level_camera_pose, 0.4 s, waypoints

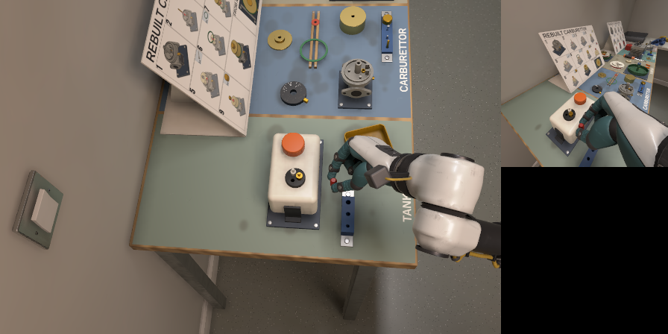R 50 810 347, -55 82 -12, -21 0 98, 0, tips 15 36 125, 16 58 125, 7 45 63, -10 41 57, -22 41 51. Base. Camera 1815, -11 90 42, 99 12 0
R512702337445582488479500598000t500500500i500500500m500500500r500500500l500500500 B500500500

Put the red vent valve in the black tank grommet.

R502701341450582472451500587000t502511497i502490497r500501499l500501499
